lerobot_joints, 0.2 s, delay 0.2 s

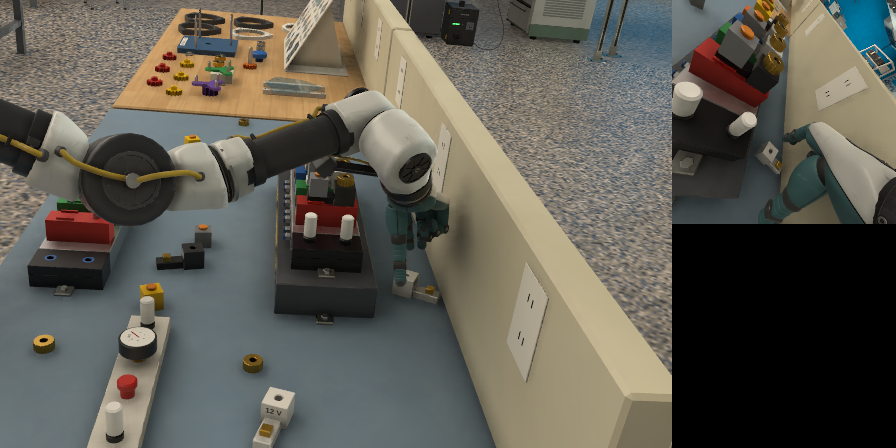R joints 53 35 49 41 -71 -48, 609 -540 78, 6 -16 -98, 94 35 0, 96, tips 15 -12 123, 24 102 126, 6 106 125, -10 40 66, -21 39 59. Torso joints 355. Base. Camera -212 -963 564, 75 50 -44, 60 -80 10
{"j1.pos": 52.7, "j2.pos": 35.1, "j3.pos": 49.0, "j4.pos": 41.3, "j5.pos": -70.9, "j6.pos": -48.0, "grip.pos": 100, "thumb_x.pos": 14.9, "thumb_y.pos": -12.1, "thumb_z.pos": 123.0, "index_x.pos": 23.6, "index_y.pos": 101.5, "index_z.pos": 125.6, "middle_x.pos": 6.4, "middle_y.pos": 106.1, "middle_z.pos": 125.1, "ring_x.pos": -10.1, "ring_y.pos": 40.3, "ring_z.pos": 66.3, "little_x.pos": -21.3, "little_y.pos": 39.4, "little_z.pos": 59.2, "t1.pos": 354.7, "forward.pos": 0.0, "left.pos": 0.0, "turn_left.pos": 0.0}

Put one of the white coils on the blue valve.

{"j1.pos": 52.9, "j2.pos": 33.7, "j3.pos": 42.3, "j4.pos": 41.6, "j5.pos": -65.5, "j6.pos": -51.9, "grip.pos": 100, "thumb_x.pos": 14.9, "thumb_y.pos": -12.3, "thumb_z.pos": 123.5, "index_x.pos": 24.0, "index_y.pos": 105.8, "index_z.pos": 123.9, "middle_x.pos": 6.4, "middle_y.pos": 106.7, "middle_z.pos": 125.8, "ring_x.pos": -10.2, "ring_y.pos": 39.7, "ring_z.pos": 65.9, "little_x.pos": -21.0, "little_y.pos": 39.5, "little_z.pos": 59.1, "t1.pos": 354.7, "forward.pos": 0.0, "left.pos": 0.0, "turn_left.pos": 0.0}
